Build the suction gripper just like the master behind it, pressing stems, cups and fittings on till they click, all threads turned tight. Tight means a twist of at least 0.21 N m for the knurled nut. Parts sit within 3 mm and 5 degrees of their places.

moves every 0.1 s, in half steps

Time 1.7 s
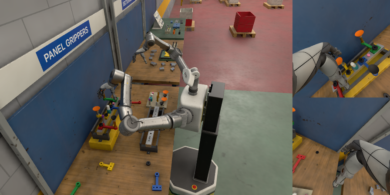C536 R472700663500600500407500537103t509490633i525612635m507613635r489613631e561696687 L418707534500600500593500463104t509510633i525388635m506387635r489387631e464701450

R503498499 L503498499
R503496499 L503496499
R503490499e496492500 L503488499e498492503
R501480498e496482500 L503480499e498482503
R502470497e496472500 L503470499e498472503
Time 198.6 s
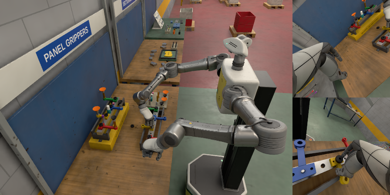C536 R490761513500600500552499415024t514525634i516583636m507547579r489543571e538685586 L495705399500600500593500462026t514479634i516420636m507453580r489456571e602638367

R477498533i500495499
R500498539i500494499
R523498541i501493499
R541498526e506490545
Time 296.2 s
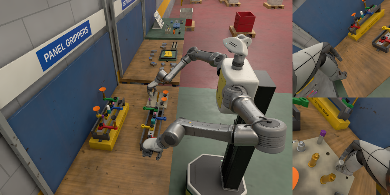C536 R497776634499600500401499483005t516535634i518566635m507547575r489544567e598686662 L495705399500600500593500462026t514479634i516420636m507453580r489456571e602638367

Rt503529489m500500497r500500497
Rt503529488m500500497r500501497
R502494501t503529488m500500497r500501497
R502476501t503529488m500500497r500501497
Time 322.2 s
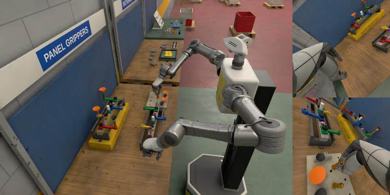C536 R510757613499600500421499439002t516536634i518562635m507548569r489545561e601669665 L495705399500600500593500462026t514479634i516420636m507453580r489456571e602638367

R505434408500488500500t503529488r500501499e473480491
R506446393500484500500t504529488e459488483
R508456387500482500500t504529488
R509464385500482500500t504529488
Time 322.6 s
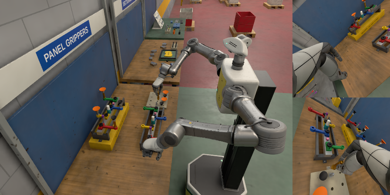C536 R511746592499600500428499431002t516537634i518562635m507548568r489546560e594667662 L495705399500600500593500462026t514479634i516420636m507453580r489456571e602639367

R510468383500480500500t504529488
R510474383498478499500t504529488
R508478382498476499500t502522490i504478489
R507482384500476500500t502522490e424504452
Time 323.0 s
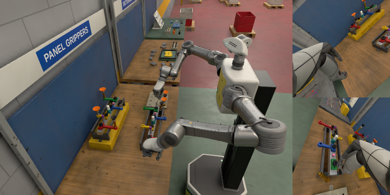C536 R513740567499600500439500421000t518543632i519553633m507548568r489546560e581669655 L495705399500600500593500462026t514479634i516420636m507453580r489456571e602639367

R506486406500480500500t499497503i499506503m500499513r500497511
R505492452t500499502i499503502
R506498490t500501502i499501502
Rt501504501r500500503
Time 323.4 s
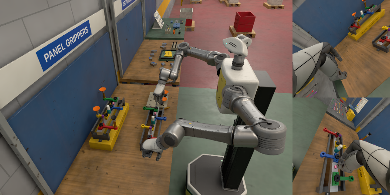C536 R513739554499600501446500416000t517542634i518557636m507547580r489543570e573669649 L495705399500600500593500462026t514479634i516420636m507453580r489456571e602639367

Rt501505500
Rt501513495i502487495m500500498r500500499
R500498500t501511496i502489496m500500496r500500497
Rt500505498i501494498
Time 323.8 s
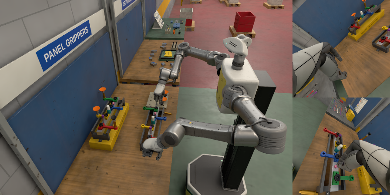C536 R513739555499600500446500416000t517544634i518555635m507547579r489543570e573669649 L495705399500600500593500462026t514479634i516420636m507453580r489456571e602639367

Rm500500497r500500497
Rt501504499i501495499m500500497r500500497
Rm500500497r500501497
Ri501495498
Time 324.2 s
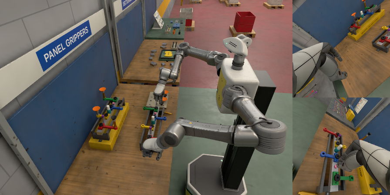C536 R513739555499600500446500416000t517543635i518555636m507547575r489544566e573669649 L495705399500600500593500462026t514479634i516420636m507453580r489456571e602639367

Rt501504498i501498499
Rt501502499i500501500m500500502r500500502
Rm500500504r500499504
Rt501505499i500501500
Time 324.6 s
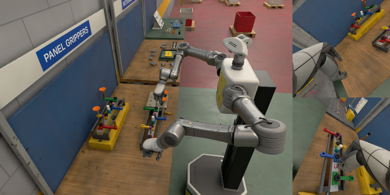C536 R513739555499600500446500416000t517541635i519554635m507547576r489544567e573669649 L495705399500600500593500462026t514479634i516420636m507453580r489456571e602639367

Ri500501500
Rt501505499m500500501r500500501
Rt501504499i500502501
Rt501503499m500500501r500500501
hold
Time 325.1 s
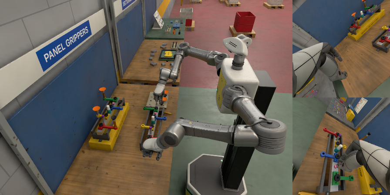C536 R513739555499600500446500416000t517542635i519556636m507547578r489543569e573669649 L495705399500600500593500462026t514479634i516420636m507453580r489456571e602639367

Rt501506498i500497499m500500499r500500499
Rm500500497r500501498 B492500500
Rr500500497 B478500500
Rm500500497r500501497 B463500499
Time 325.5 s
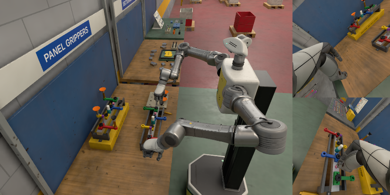C536 R515740554500600500446500416000t517543634i518555636m507547576r489544568e576669649 L497706399501600500593499462026t514479634i516420636m507453580r489456571e606639366

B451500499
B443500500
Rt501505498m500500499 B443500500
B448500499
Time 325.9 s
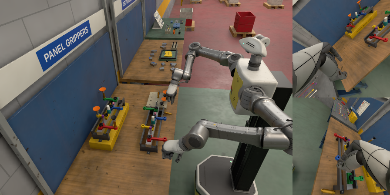C536 R540738550499600500446500416000t517543634i518555636m507547574r489545566e598669645 L522704394500600500593500462026t514479634i516420636m507453580r489456571e628639362

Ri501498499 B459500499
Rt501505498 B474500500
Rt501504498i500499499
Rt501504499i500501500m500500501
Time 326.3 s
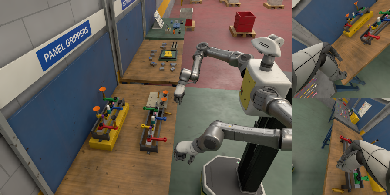C536 R551738548499600500446500416000t517542634i519554635m507547574r489545566e610669642 L533705393500600500593500462026t514479634i516420636m507453580r489456571e638639360

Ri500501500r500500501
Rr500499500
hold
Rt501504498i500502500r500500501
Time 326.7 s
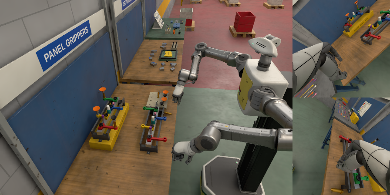C536 R550739548499600500446500416000t517541634i519554635m507547575r489544566e610669643 L531705393500600500593500462026t514479634i516420636m507453580r489456571e639639360

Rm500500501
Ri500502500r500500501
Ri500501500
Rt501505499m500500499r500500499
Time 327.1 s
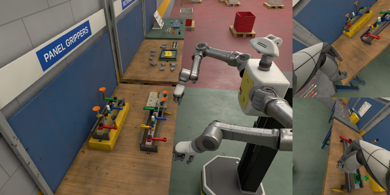C536 R550739548499600500446500416000t517541634i519554635m507547575r489544567e610669643 L532705393500600500593500462026t514479634i516420636m507453580r489456571e639639360

hold
R501510510501500503500t500502499i500504501
R495526520505498507500t499493500i499513502m500500503r500499502
R488548532511494518500t498485500i498525503m500500505r500499505
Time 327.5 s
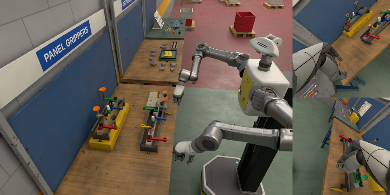C536 R549741550497600502446500416000t517540634i519555636m507547575r489544567e611671643 L532705393500600500593500462026t514479634i516420636m507453580r489456571e639639360

R485562538519492532500i497521501m500500505
R485572542524490542500i498513499
R486572545528486551500t500497500i499503497
R487574546528486555500t500501500
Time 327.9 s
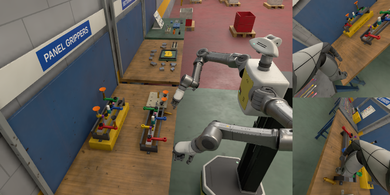C536 R544755559470594516453500412018t515527634i517574636m507547580r489543571e617686645 L531705393500600500593500462026t514479634i516420636m507453580r489456571e639639360

R488574544526486554500t500501500
R487572543523488548500i499500500
R485566542518490541500t500501500
R487556534510494527500
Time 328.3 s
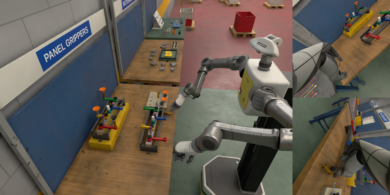C536 R539769568439575526461500408017t515528634i516574636m507547580r489543571e630707645 L532705393500600500593500462026t514479634i516420636m507453580r489456571e639639360

R490544529504496514500
R494526518501498505500
R498510508
hold
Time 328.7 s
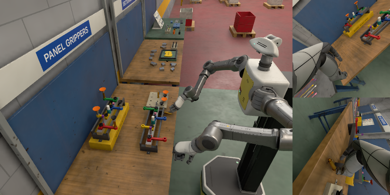C536 R537775572435571526463500407016t515528634i516574636m507547580r489543571e634713644 L532705393500600500593500462026t514479634i516420636m507453580r489456571e639639360

hold
R501510503t500501500
R501524503
R501534503
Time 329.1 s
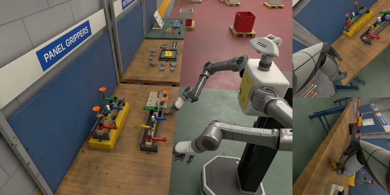C536 R537778572435571526462500407015t515529634i516574636m507547580r489543571e635715643 L532705393500600500593500462026t514479634i516420636m507453580r489456571e639639360

R502534501
R503530502
R503522502
R502514501
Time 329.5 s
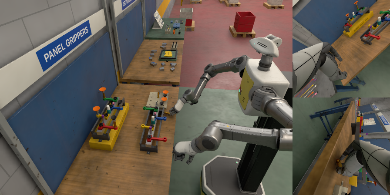C536 R537784572435571527462500407015t515529634i516574636m507547580r489543571e636720641 L532705393500600500593500462026t514479634i516420636m507453580r489456571e639639360

R502504501
hold
Ri500498500
Rt501504500i501495500
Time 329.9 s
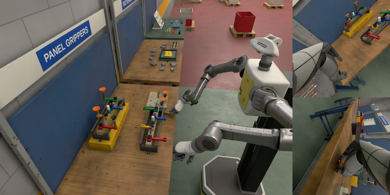C536 R537785572434571526463500407015t515529634i516574636m507547580r489543571e637721641 L532705393500600500593500462026t514479634i516420636m507453580r489456571e638639360

hold
R501500503502500501500i501494500
Rt500503501i501494500
Ri501494500
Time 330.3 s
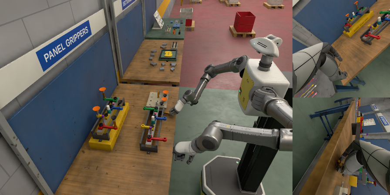C536 R537785572434570527463500407008t516534634i516570637m507547580r489543571e637721641 L532705393500600500593500462026t514479634i516420636m507453580r489456571e638639360

Rt500503500i501493499
Rt501506499i501492499
Ri501493499
Rt500500499
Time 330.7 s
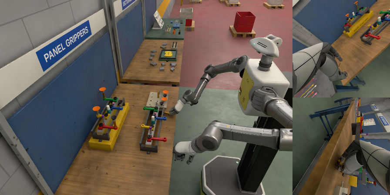C536 R537785572434570527463500407003t516537634i516566637m507547580r489543571e637721641 L532705393500600500593500462026t514479634i516420636m507453580r489456571e638639360

Rt502510497i503487495m500500499r500500499
Rt504521492i505476489m500500496r500500497
Rt506530487i506469484
Ri505469485m500500497r500500497
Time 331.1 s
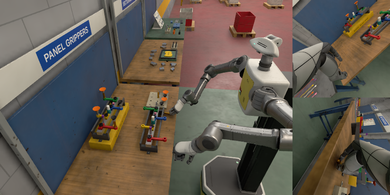C536 R537784572434570527463500407001t517538634i519563635m507547576r489543568e637721641 L532705393500600500593500462026t514479634i516420636m507453580r489456571e638639360

Rm500500497r500500497
Ri505470486m500500497r500500497
Rt504529487m500500497r500500497
R502498504t503529488m500500497r500501497
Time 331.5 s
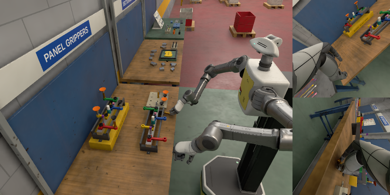C536 R537785572434570527463500407001t517538634i517564635m507548573r489543565e637721641 L532705393500600500593500462026t514479634i516420636m507453580r489456571e638639360

R501486503t503529488m500500497r500501497
R501470503t503526490i505472488m500500497r500501497e484470512
R501454503t502518494i504480493m500500497r500501497
R503450502t502515495i503484494m500500497
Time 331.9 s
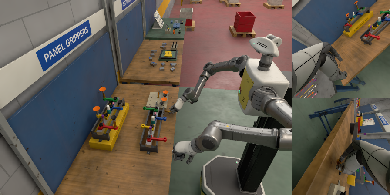C536 R537778572434570527463500407002t516537634i519563636m507548569r489545561e635716643 L531705393500600500593500462026t514479634i516420636m507453580r489456571e638638360

R503454499t502519494i502481493m500501498r500501499
R503464499t503522492i502478491r499502499
R502480501t503525490i503476489
Rt504528488i503473487r500501500
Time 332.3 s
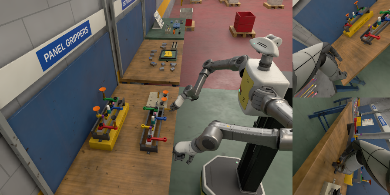C536 R537773572434570527463500407002t516537634i519563636m507549568r489547560e633711645 L532705393500600500593500462026t514479634i516420636m507453580r489456571e639638360

Rt504530486i502470485
Rt505531487
R502494501t505530487
R503474499t505530487i505471486
